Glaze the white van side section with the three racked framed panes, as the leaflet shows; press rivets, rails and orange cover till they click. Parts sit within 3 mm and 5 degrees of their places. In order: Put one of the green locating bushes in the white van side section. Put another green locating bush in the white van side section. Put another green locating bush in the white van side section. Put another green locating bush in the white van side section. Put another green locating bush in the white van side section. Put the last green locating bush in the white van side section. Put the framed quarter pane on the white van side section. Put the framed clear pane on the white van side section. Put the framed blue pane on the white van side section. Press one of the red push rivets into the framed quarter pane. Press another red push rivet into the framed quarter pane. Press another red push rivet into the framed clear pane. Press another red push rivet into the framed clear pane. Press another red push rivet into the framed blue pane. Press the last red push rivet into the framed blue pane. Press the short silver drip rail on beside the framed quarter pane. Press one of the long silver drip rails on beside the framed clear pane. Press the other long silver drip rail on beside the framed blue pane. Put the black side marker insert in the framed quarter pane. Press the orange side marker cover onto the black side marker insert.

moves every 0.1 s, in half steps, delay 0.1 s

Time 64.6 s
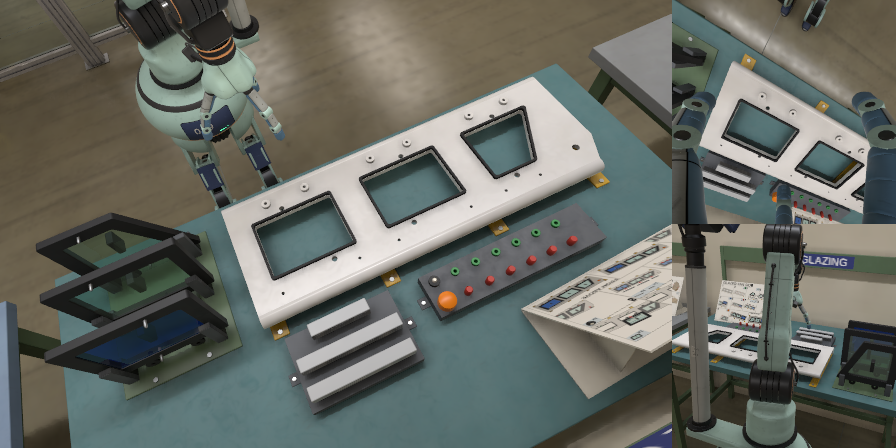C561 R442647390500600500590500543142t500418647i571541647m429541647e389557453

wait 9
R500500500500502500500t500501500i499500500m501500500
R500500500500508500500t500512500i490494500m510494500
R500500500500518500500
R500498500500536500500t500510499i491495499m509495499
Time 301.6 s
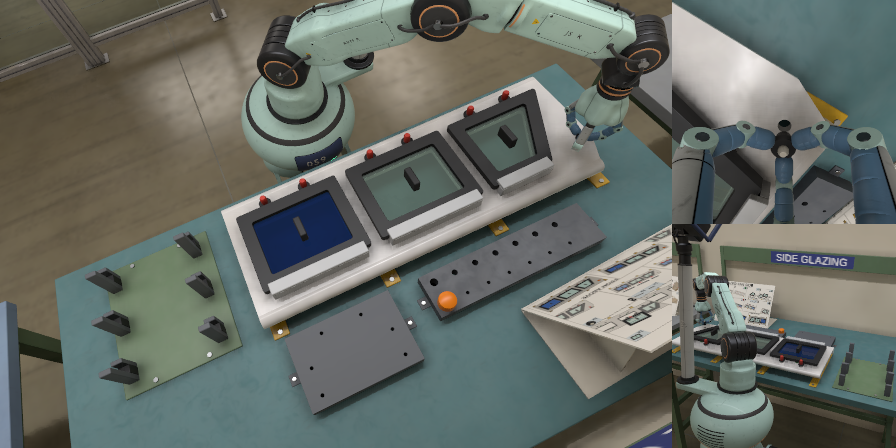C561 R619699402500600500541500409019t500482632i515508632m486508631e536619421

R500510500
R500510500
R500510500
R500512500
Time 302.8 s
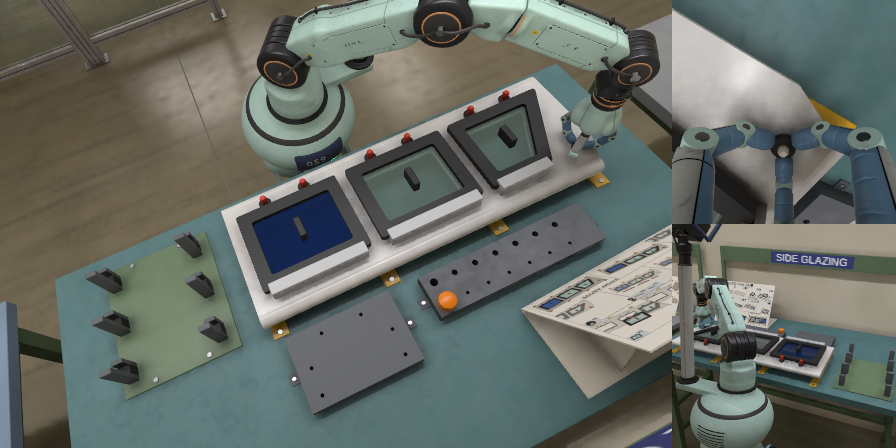C561 R619706402500600500541500409019t500482632i515508632m486508631e537622421

hold
Rt500503499i496497498m503498499
Rt500499500i499500500m501500500
Rt500498500i502501500m498501500
Rt500496499i504502499m497502499
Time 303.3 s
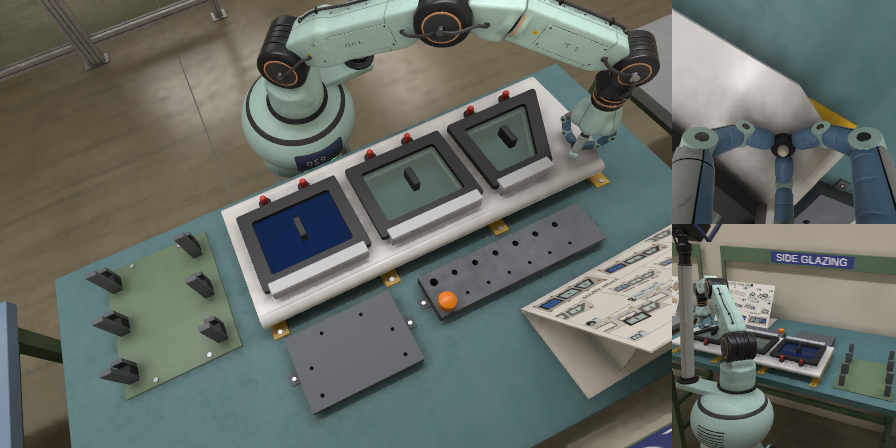C561 R619705402500600500541500409022t500480632i516509632m485509632e537622421

Rt500490501i510506500m490506500
Rt500486503i514508503m486508503
Ri511507504m489506504
Rt500493503i506504503
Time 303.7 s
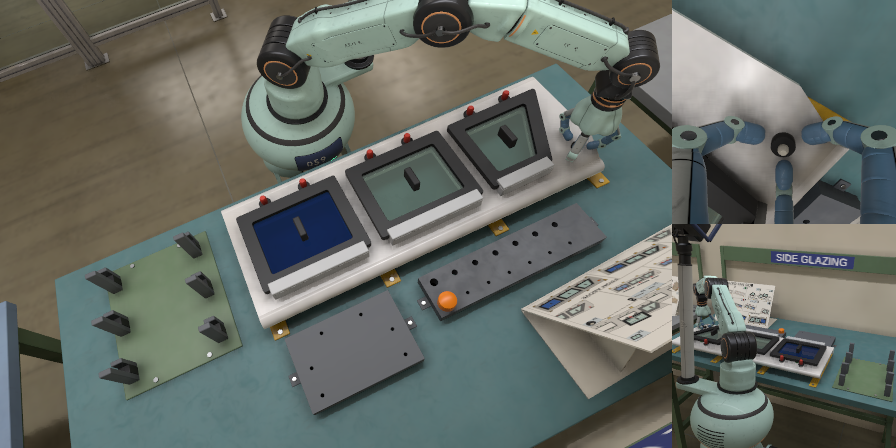C561 R619705402500600500541500409047t500468634i527515634m473516634e537622421

Ri503502502m496502502
Ri503502502
Rt500498501
Rm497502502
R500494500i503502502
R500472500i503502501
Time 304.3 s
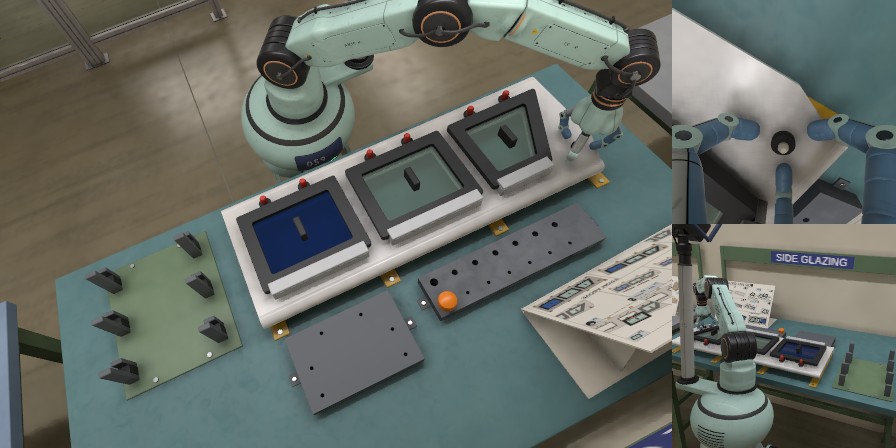C561 R619705402500600500541500409053t500465635i529517635m470517635e537621421

R498448498t500501500i501501500
R495434495i499499499m501499499
R480438482
R456454461
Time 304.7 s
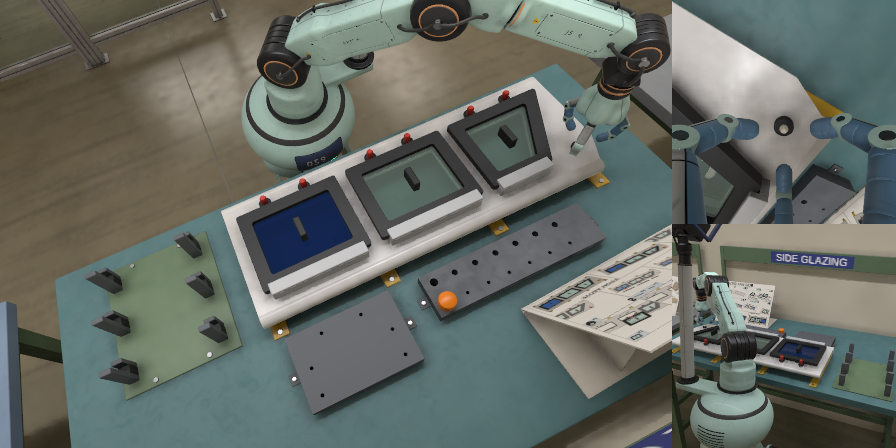C561 R618693401500600500541500409055t500465636i531518636m469518636e534615421

R437472440
R427484432
R425492429
R425494429
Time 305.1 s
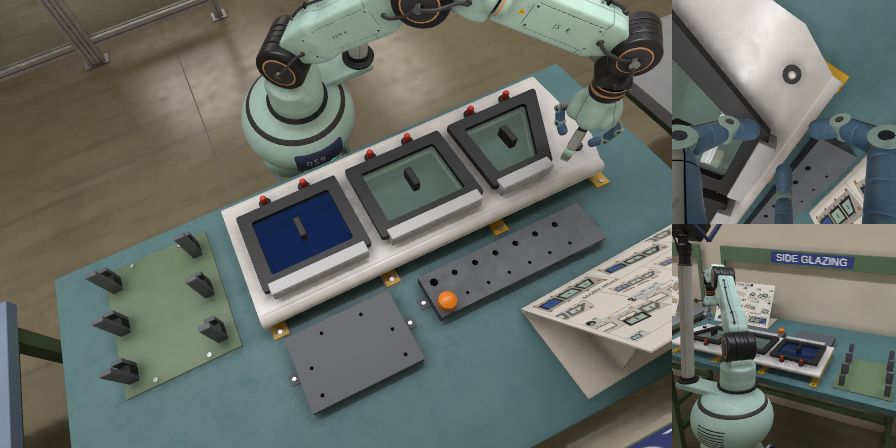C561 R605688388500600500541500409054t500466636i530517636m470517636e523604415

R426496426
R426498424
R428500424
R430502424
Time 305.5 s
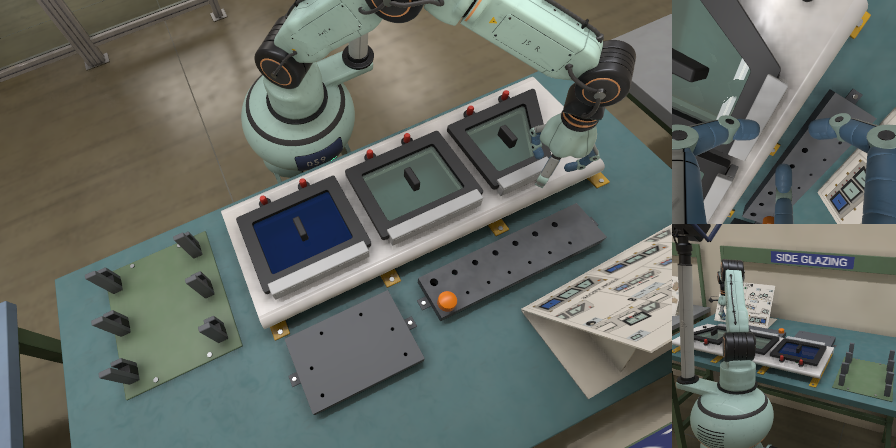C561 R589687372500600500541500409054t500466636i530517636m470517636e513597408

R431504421
R432506423
R430506424
R432504423
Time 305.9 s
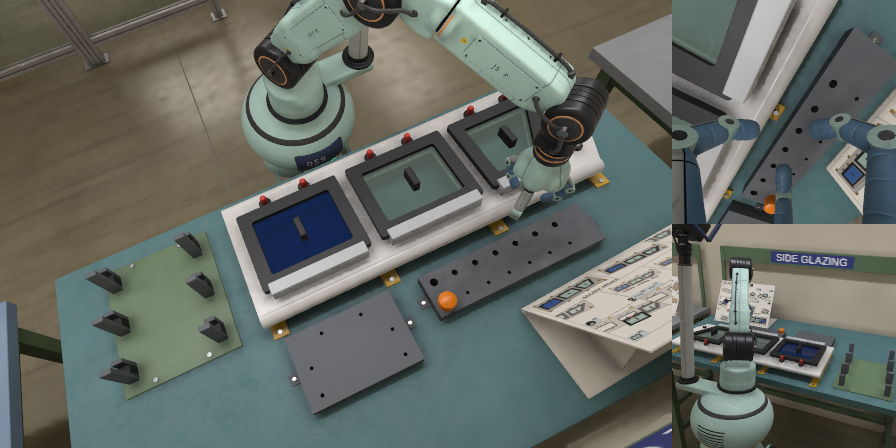C561 R573688355500600501541501409054t500466636i530517636m470517636e506596402

R432504423
R432506423
R431506421
R432504423
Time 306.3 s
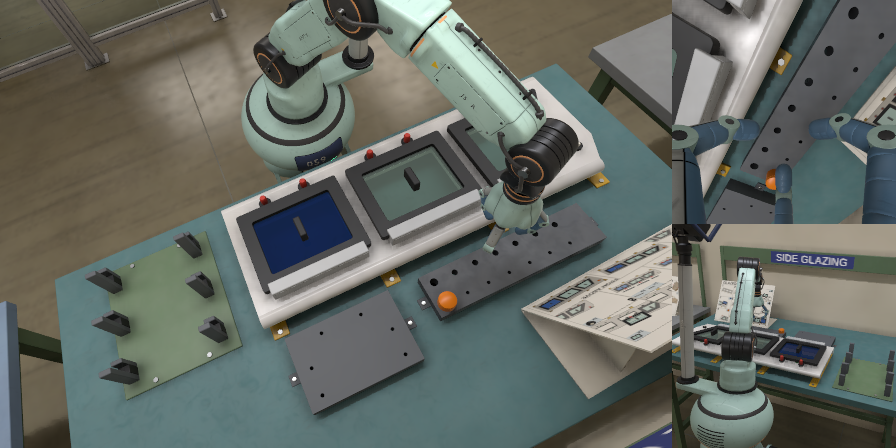C561 R558690338500600501541501409054t500466636i530517636m470517636e500597395

R432506423
R434512427
R440520435
R449532448
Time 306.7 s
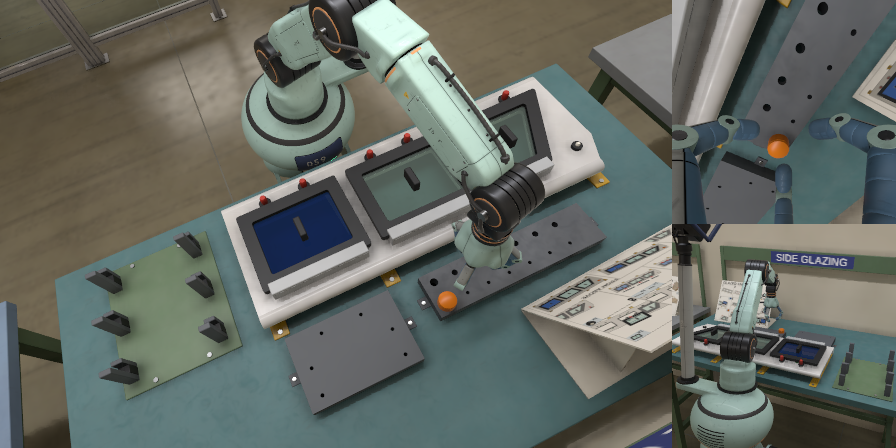C561 R544691322500600501541501409054t500466636i530517636m470517636e495600387

R461538462
R472536474
R484528483
hold
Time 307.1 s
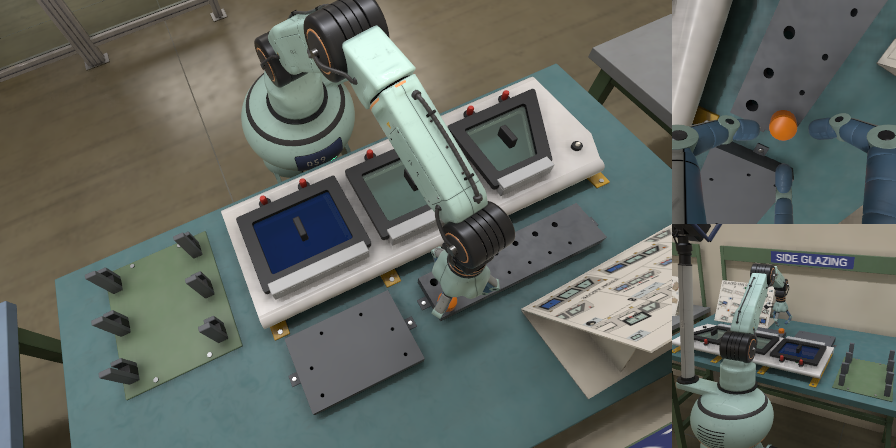C561 R536699314500600501541501409054t500466636i530517636m470517636e494605383

hold
R500500502
hold
R500508500
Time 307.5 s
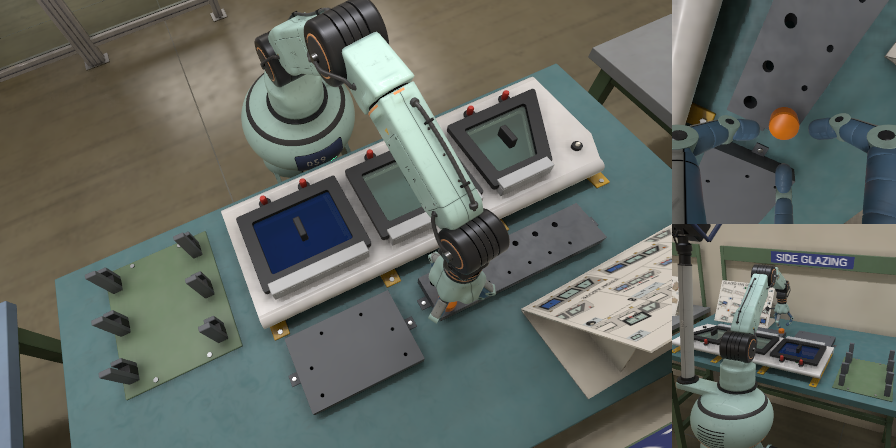C561 R535700314500600500541500409054t500466636i530517636m470517636e494605383

R500520500
R500532500
R500536500
R500534500
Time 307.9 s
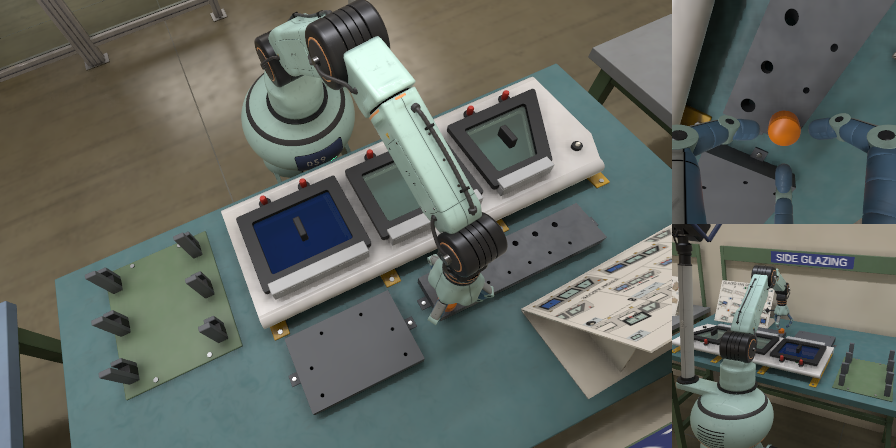C561 R535705314500600501541501409054t500466636i530517636m470517636e494607381

R500530500
R500520500
R500510500
hold
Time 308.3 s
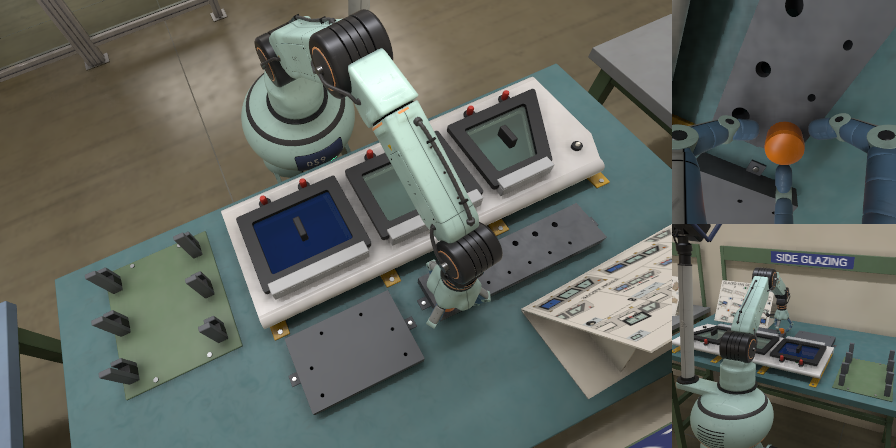C561 R535710314500600500541500409054t500466636i530517636m470517636e495609380

hold
hold
Rt500511497i489494497m511494497
hold
hold
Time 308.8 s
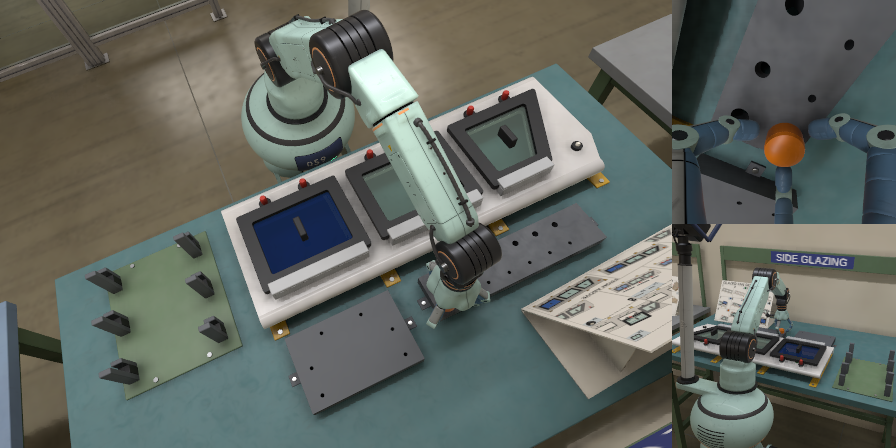C561 R535711314500600500541500409043t500471634i526515635m474515634e495609380

Rt500504499i495497499m505497499
Rt500499500i490494494m510494494
Rt500507496i481489486m519489486
Rt500511493i478488482m522488482
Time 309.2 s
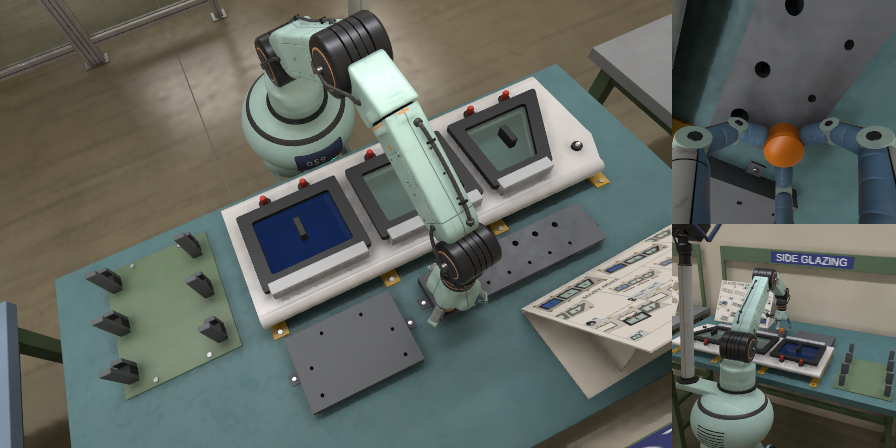C561 R535710314500600500541500409034t500473634i521511633m479511633e495609380

Rt500515492i478489484m522489484
Rt500516491i477488483m523489483
Ri476488482
hold
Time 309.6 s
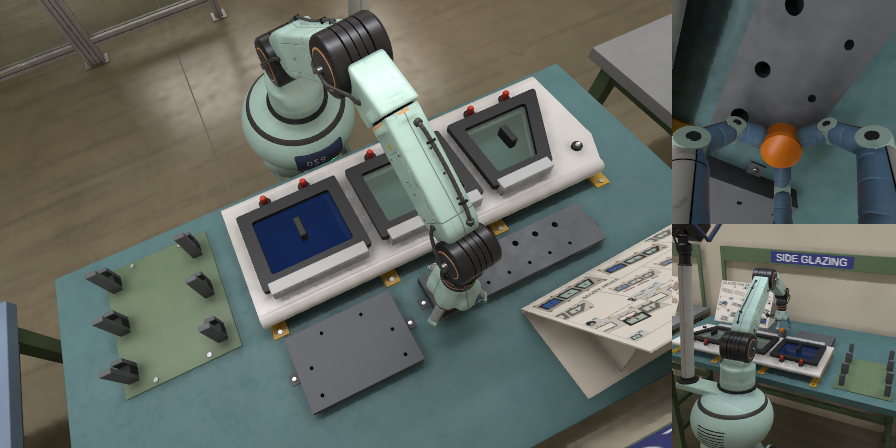C561 R535710314500600500541500409032t500474633i520511632m480510632e495609380

hold
R500486500
R500462500
R500434500
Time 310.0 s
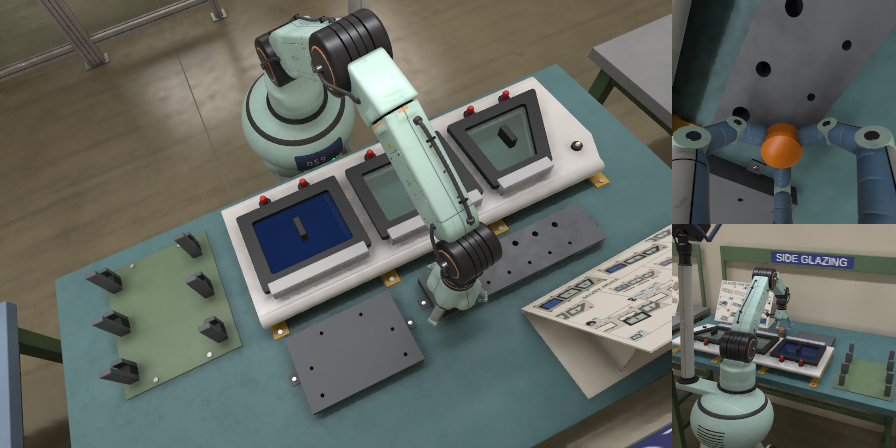C561 R535707314500600500541500409032t500474633i520511632m479510632e494607381

R500412502
R497412523
R493434559t500516491i477487483
R489460589
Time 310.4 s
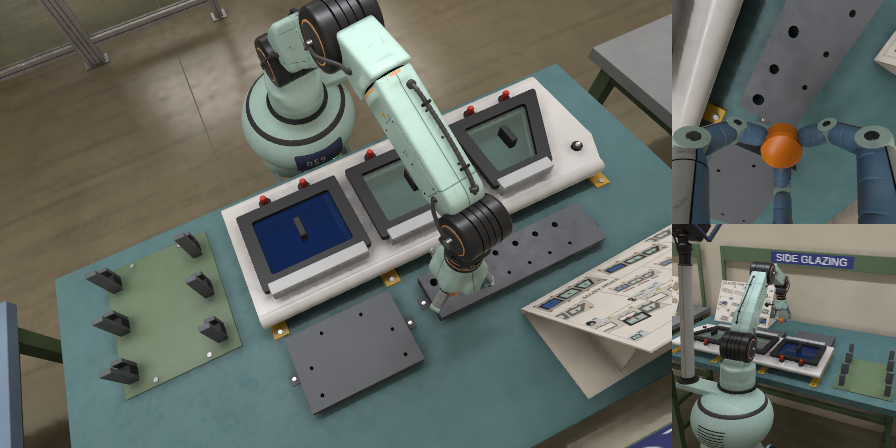C561 R535690320500600500541500409032t500474633i520511632m479510632e491597389

R486482604
R489494607
R494498608
R507500605
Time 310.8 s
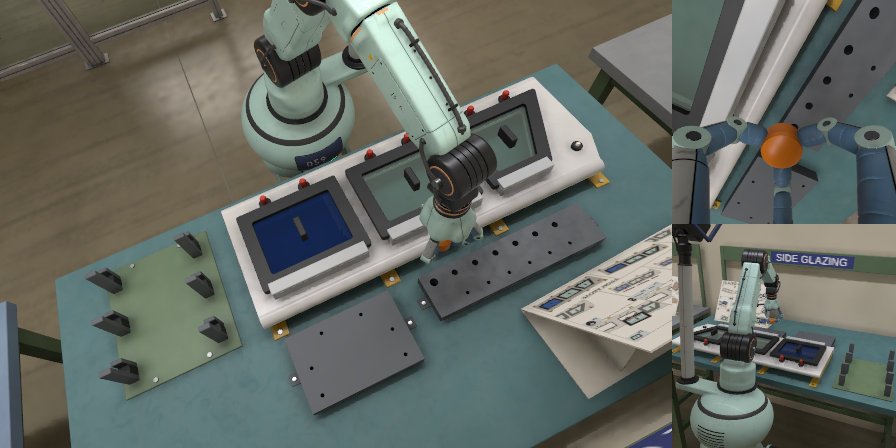C561 R532687342500600499541499409032t500474633i520511632m480510632e486583404

R529500602
R555498590
R578500573
R591500559i478486483m523489484
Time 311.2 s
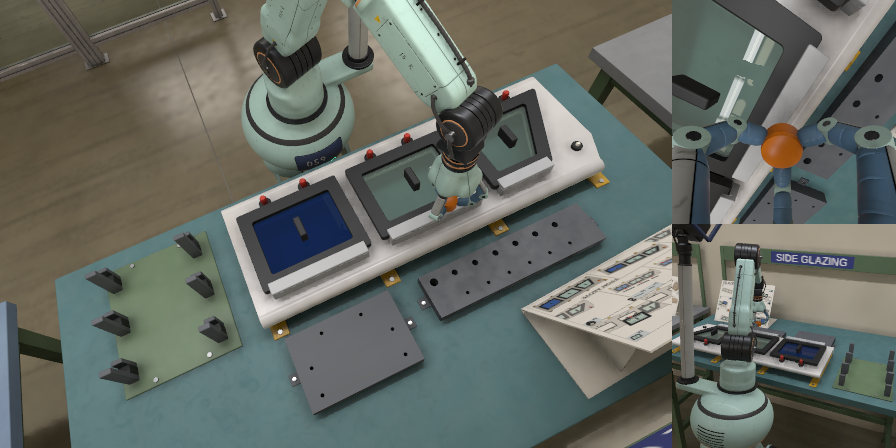C561 R543687362500600500541500409032t500474633i520511632m480510632e487580412

R596500554
R598500554
R598500552
R597502550t500515490m521488484
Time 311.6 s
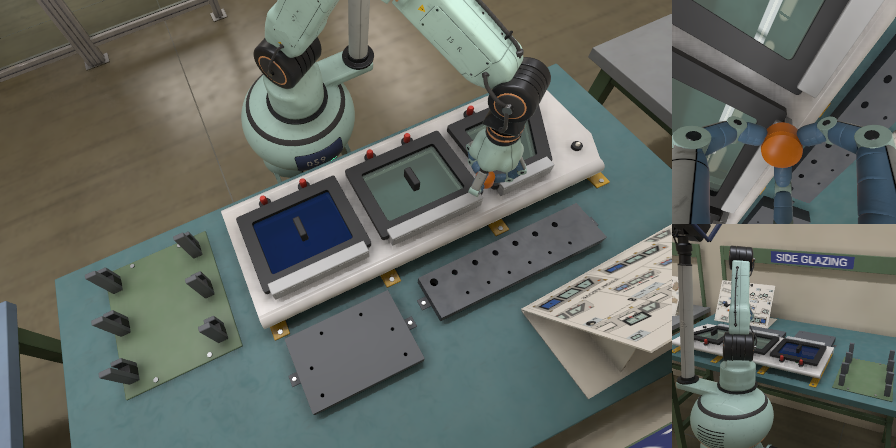C561 R564687373499600500541500409032t500474633i521510632m480510632e498584413

R597502550
R595500550t500515491i478487484m520489485
R596500552
R598500552
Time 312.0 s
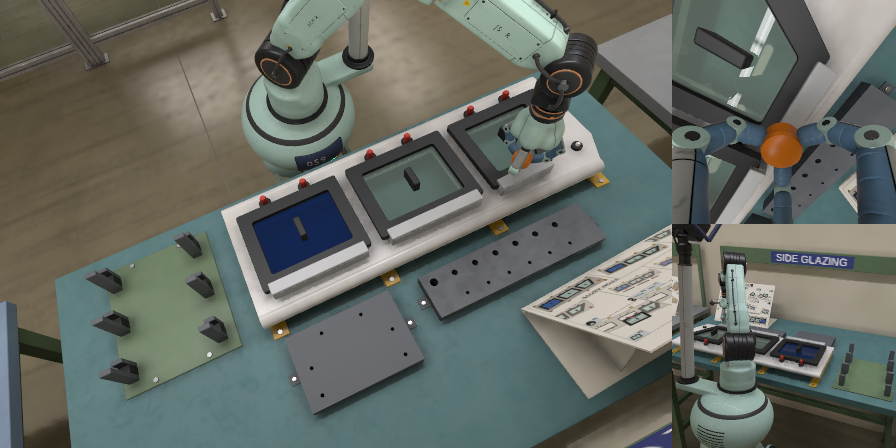C561 R585687385499600500541500409032t500473633i521510632m480510632e511592415

R598500552
R595504550
R588510546
R581520541
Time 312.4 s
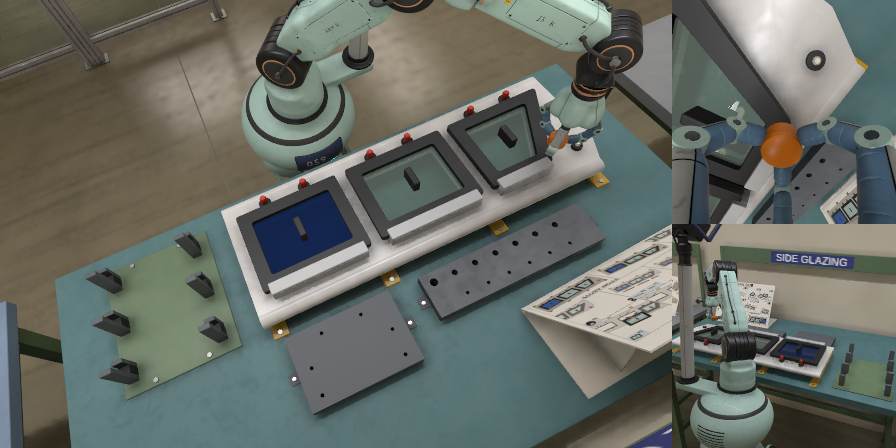C561 R605688395499600500541500409032t500473633i521510632m480510632e525604419

R567530532
R553534525
R541532519
R527524512
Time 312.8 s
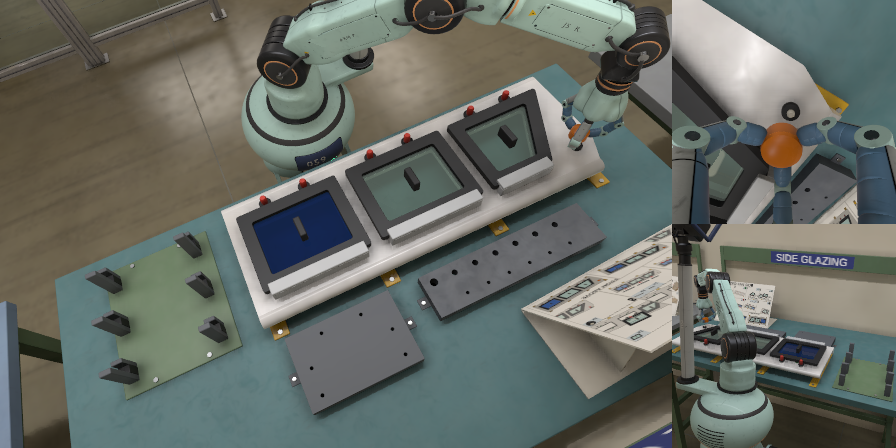C561 R617695401499600500541500409032t500473633i521510632m480510632e535616421

Rt500515491i479487485m520489486
hold
hold
R500500500
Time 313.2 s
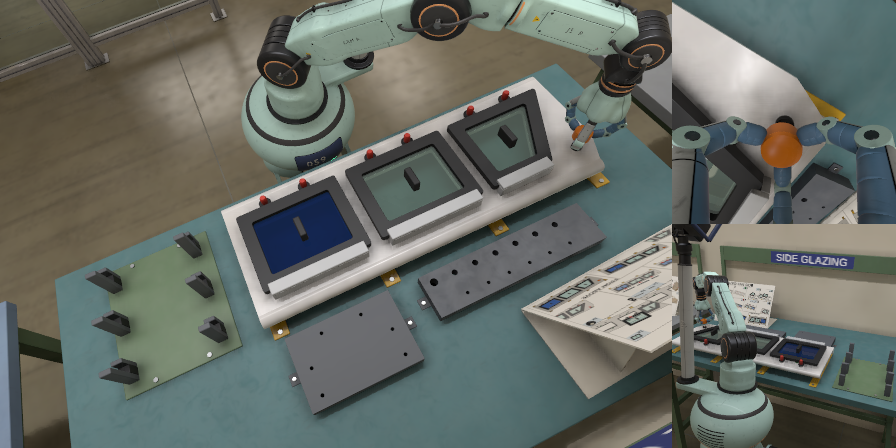C561 R619696402500600500541500409032t500473633i521510632m480510632e536618422

R500502500
R500506500
R502510498
R502512498
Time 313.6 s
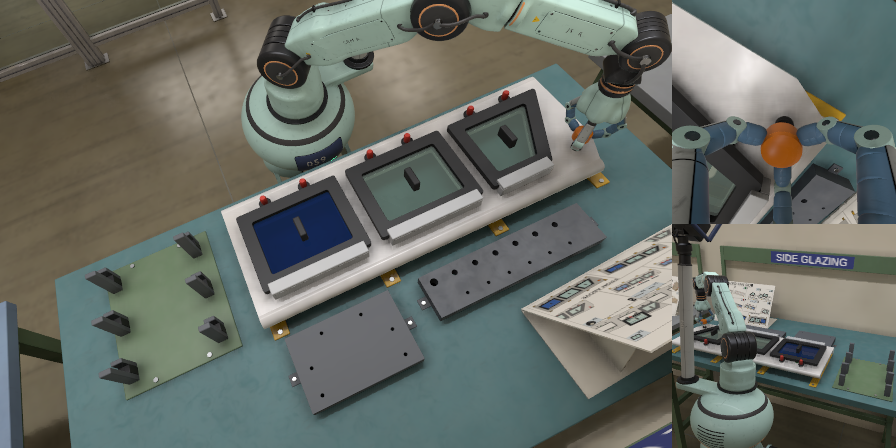C561 R619697402500600500541500409032t500473633i521510632m480510632e536619422

R502510498
R500510498
R500510498
R500512500
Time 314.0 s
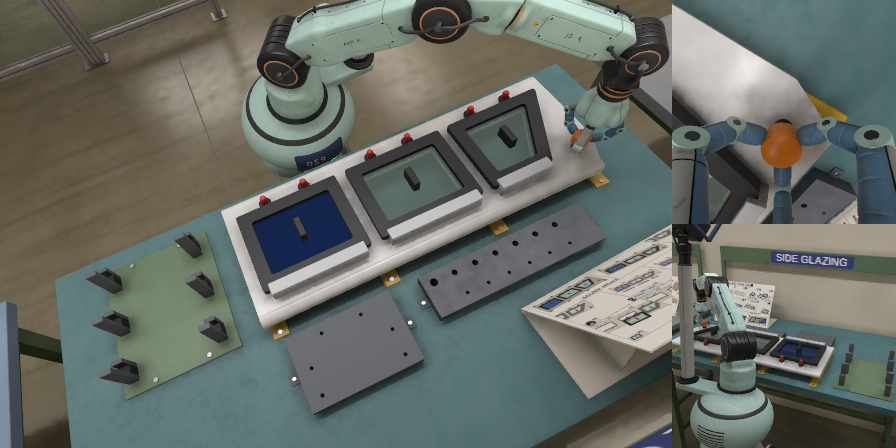C561 R619699401500600500541500409032t500473633i521510632m480510632e536620421

R500512500t500515490i480487485m519488487
R500512500
R500510498
R500510500
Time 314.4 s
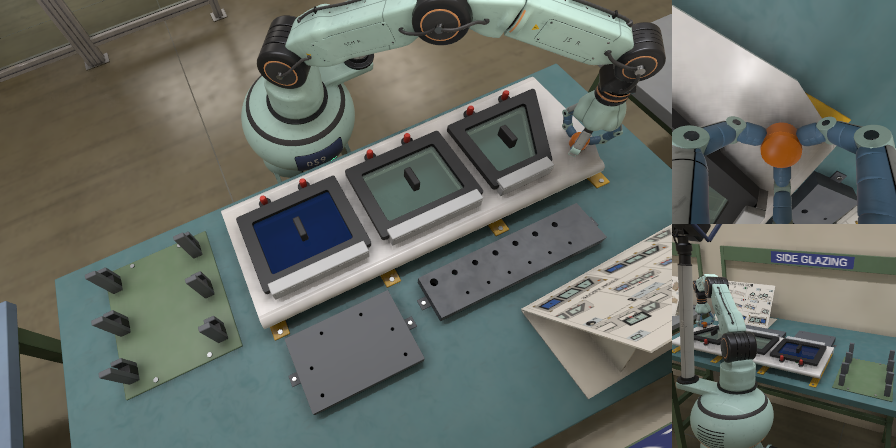C561 R619702401500600500541500409032t500473632i521510632m480509632e537621421

R500508500
hold
hold
hold
R502514500
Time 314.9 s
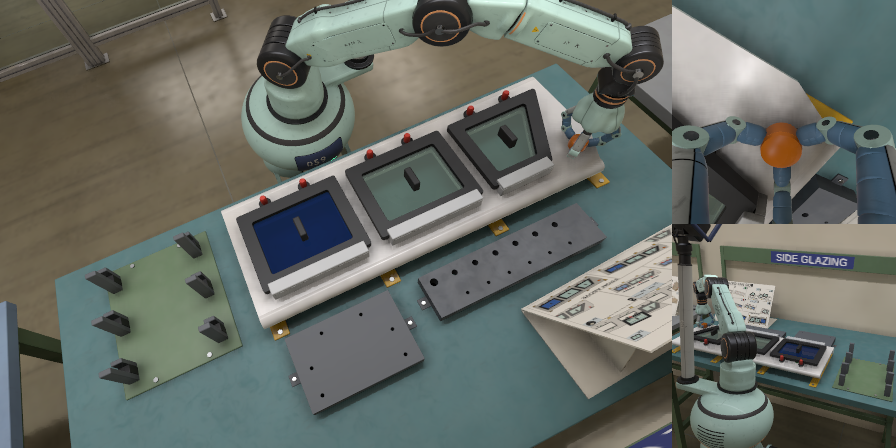C561 R619703401500600500541500409032t500473632i521510632m480509632e537621421

R502526500
R500522500
R500520500t500518490i479486485m520488486
R500508500t500517493i474488480m525488480
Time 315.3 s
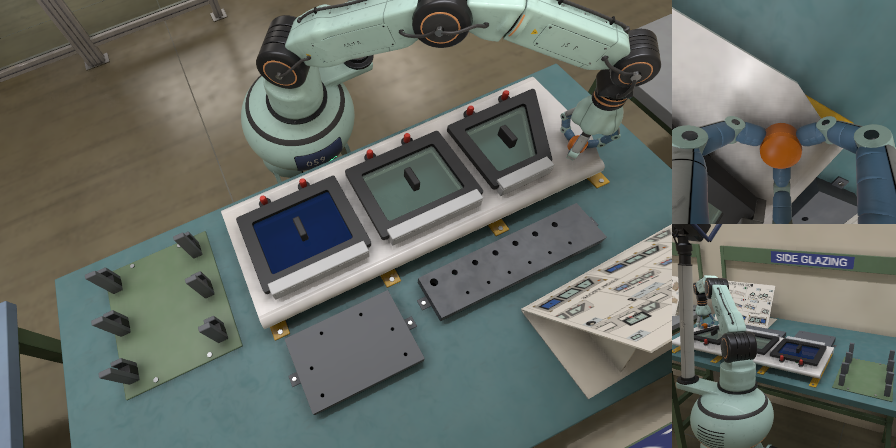C561 R620705401500600500541500409033t500472631i521509631m480509631e537622421

R498498500i473488479m526488479
R498496500t500517492
Ri474487479m525488479
R500496500
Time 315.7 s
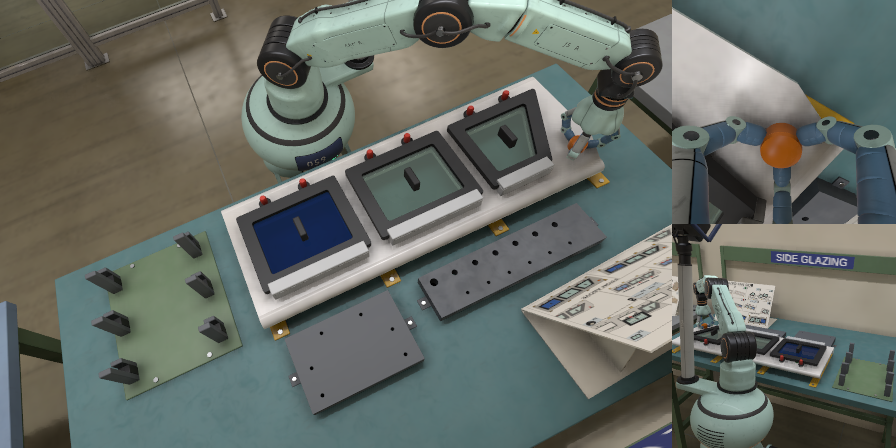C561 R619704401500600500541500409032t500473632i521510632m480509632e537622421

Rt500515492i475488480m524488480
hold
Rt500512494i481490486m519491486
Rt500504498i493496496m507496496
Rt500499500i501500500m499500500
Rt500497500i502501500m497502500
Rt500495500i504502500m496503500
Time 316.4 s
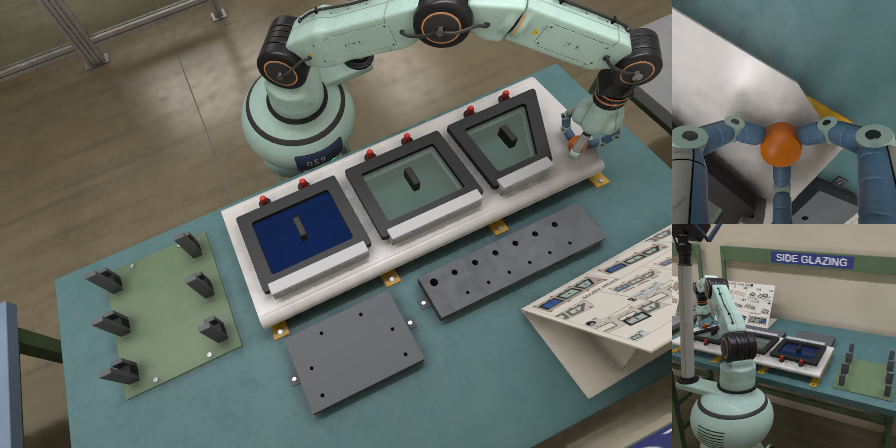C561 R619704401500600500541500409036t500471633i523510633m478510632e537622421

Rt500492506i515510511m485510511
Rt500489510i514510511
Ri509507508m491507508
Rt500497504i504504503m496504503
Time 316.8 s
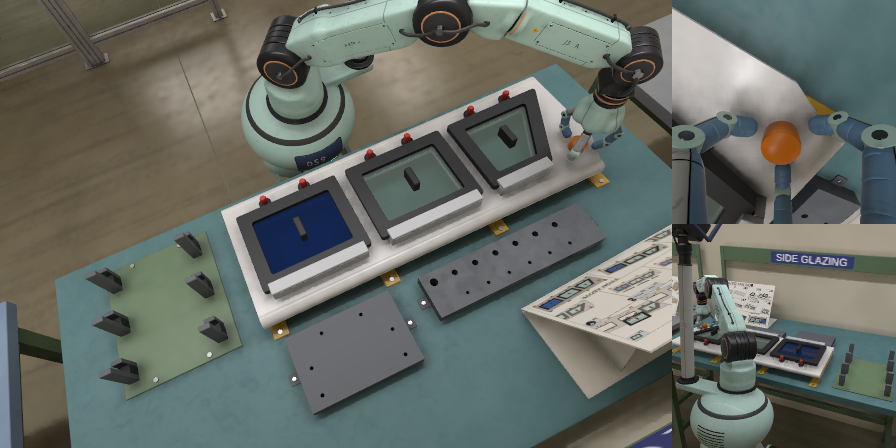C561 R619703401500600500541500409062t500460641i534518642m467518642e537621421

Rt500498502m497503501
Rt500499499i502503501m497503501
Rt500499498m497503501
Rt500499498
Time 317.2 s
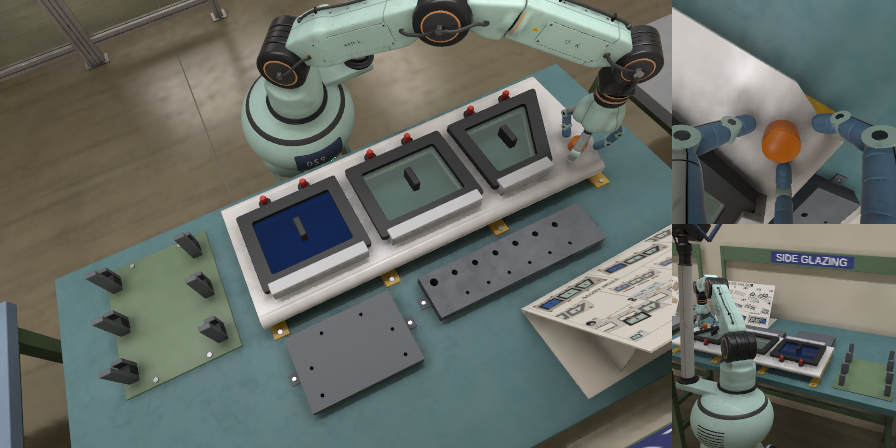C561 R619703401500600500541500409064t500460641i535520643m466520642e537621421

Rt500500501
R500506498i502503501
R500490498
R500470498m497503501
R498450500i500500499m499500500
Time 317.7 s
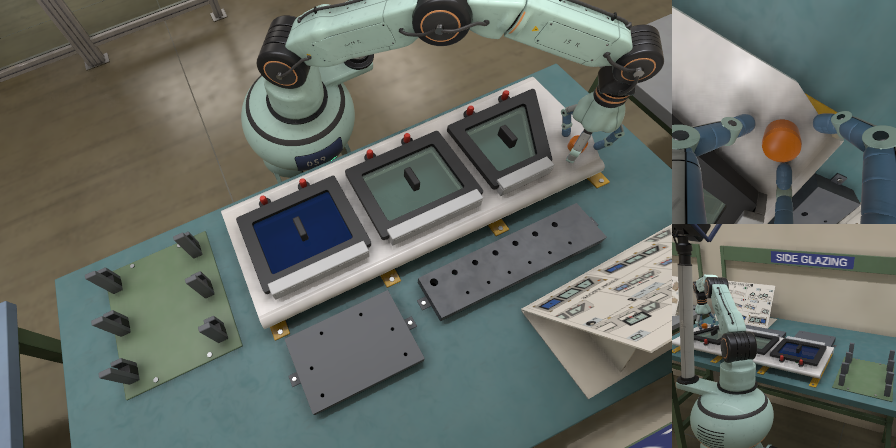C561 R620701401500600500541500409067t500460642i536522643m464521643e536620421

R495440505i499498499m501499499
R486434511m502498499
R474436520
R460436533
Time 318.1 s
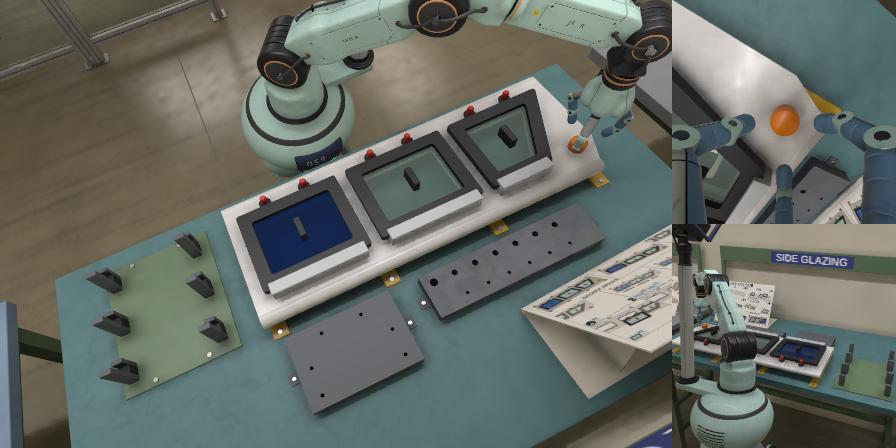C561 R617688403500600500541500409066t500460642i535521643m464521642e532612423

R450440542
R446444543
R450450540
R460460532
